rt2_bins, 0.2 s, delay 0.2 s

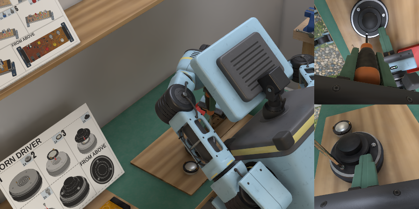R 489 -89 68, 0 85 -53, 100 1 1, 0. L 443 -85 205, 0 2 -100, 86 -52 -1, 29. Base. Camera -457 1145 1360, 55 -58 -60, -76 -64 -7

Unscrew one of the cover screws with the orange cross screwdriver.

0 128 128 128 128 128 128 255 129 128 128 128 128 37 255 128 128 128
